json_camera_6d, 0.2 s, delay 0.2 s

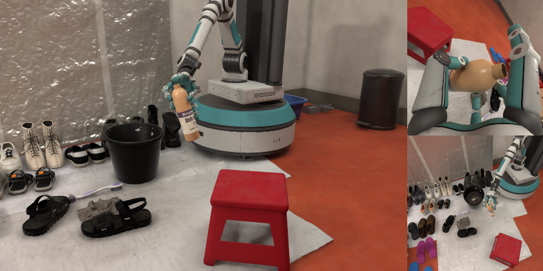R -85 -127 1278, -7 67 -74, -94 20 27, 52, tips 0 -34 145, 89 -29 145, 18 28 145, -18 31 145, -89 -29 145. Camera 694, 0 -95 -31
{"arm": {"position": [-0.085, -0.127, 1.278], "rotation": [-0.331, -0.717, -0.613, -0.941, 0.202, 0.273], "gripper": 0.052, "thumb": [0.000, -0.034, 0.145], "index": [0.089, -0.029, 0.145], "middle": [0.018, 0.028, 0.145], "ring": [-0.018, 0.031, 0.145], "little": [-0.089, -0.029, 0.145]}}

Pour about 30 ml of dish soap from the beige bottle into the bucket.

{"arm": {"position": [-0.021, -0.105, 1.205], "rotation": [-0.104, -0.745, -0.659, -0.994, 0.099, 0.045], "gripper": 0.037, "thumb": [0.000, -0.007, 0.131], "index": [0.089, -0.029, 0.145], "middle": [0.006, 0.007, 0.134], "ring": [-0.005, 0.008, 0.134], "little": [-0.089, -0.029, 0.145]}}
